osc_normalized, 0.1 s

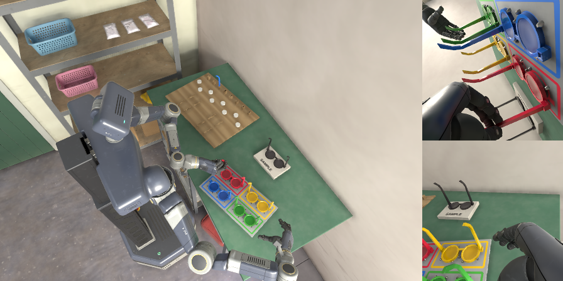R 407 -543 133, -5 73 -68, 100 2 -6, 96, tips 15 -12 123, 21 106 124, 4 106 125, -13 107 122, -28 104 102. L 429 -152 107, 95 9 -28, -10 100 0, 0, tips 15 -42 124, 23 -55 125, 6 -55 125, -10 -43 56, -22 -42 52. Base. Camera 26 -660 1274, 30 46 -83, 84 -54 0

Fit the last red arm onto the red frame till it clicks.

[0.000, 0.000, 0.000, 0.000, 0.000, 0.000, -1.00, 0.000, 0.000, 0.000, 0.000, 0.000, 0.000, 0.000, 0.000, 0.000, 0.000, 0.000, 0.000, 0.000, 0.000, 0.000, -0.001, 0.000, -0.011, 0.000, 0.000, 0.000, 1.00, 0.000, 0.000, 0.000, 0.000, 0.000, 0.000, 0.000, 0.000, 0.000, 0.000, 0.000, 0.000, 0.000, 0.000, 0.000, 0.000, 0.000, 0.000]
